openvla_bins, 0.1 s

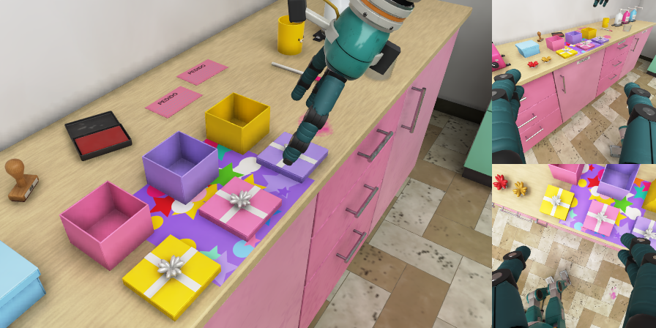R 68 -54 542, -41 66 63, 22 -60 77, 116, tips 0 -67 147, 12 66 147, -12 66 147. L 75 348 147, -24 -40 88, 97 -10 22, 126, tips 0 75 145, 12 -74 147, -12 -74 147. Camera 584, 0 -76 -65

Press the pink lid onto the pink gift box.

121 131 144 130 135 133 243 128 128 128 128 128 128 128 128 128 128 128 128 128 128 128 255 128 128 128 128 128 128 128 128 128
